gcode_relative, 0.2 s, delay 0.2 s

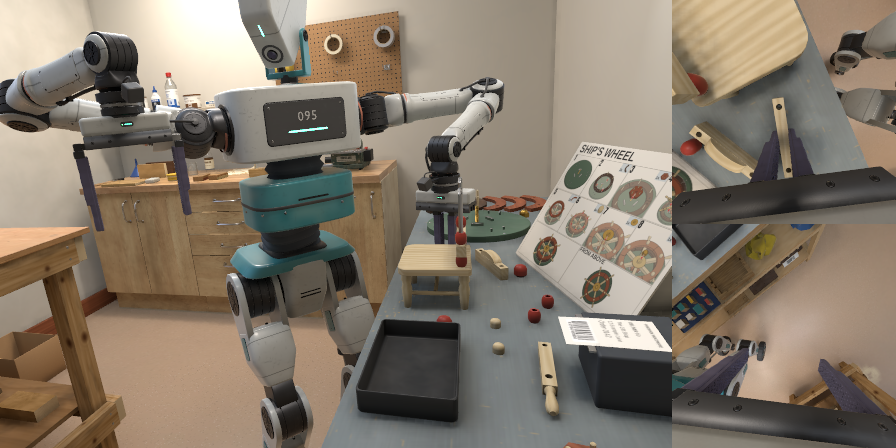R 285 -389 246, 0 0 -100, 0 -100 0, 128. L 322 249 22, 0 0 -100, -90 -43 0, 17. Base. Camera 1086 -444 392, -86 45 -25, 48 87 -9

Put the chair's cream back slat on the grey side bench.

T2 G91 G1 X0.0 Y0.0 Z0.0 A0.0 B0.0 C0.0 S38.7
